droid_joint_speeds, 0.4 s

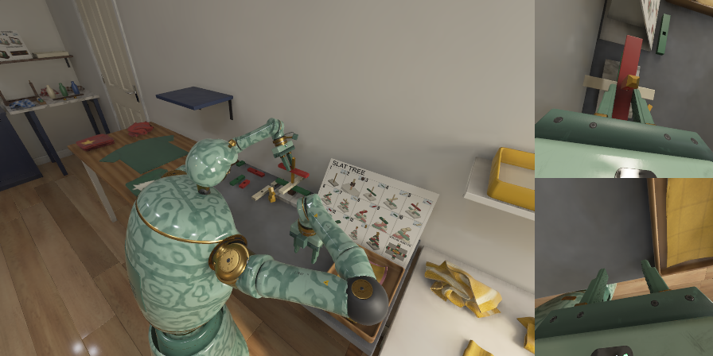R joints 140 65 -105 139 -107 108 -155, 393 -247 102, 0 0 -100, 21 -98 0, 59. L joints 106 31 -59 75 134 -113 4, 658 135 177, 10 -50 -86, -98 -21 1, 27. Torso joints 138. Base. Camera -44 -625 789, 50 67 -55, 80 -60 -1

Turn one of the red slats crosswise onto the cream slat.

[0.00, 0.00, 0.00, 0.00, 0.00, 0.00, 0.00, 0.46, -0.16, 0.03, 0.02, 0.09, -0.15, 0.12, -0.09, 0.79, 0.000, 0.000, 0.000, 0.000]
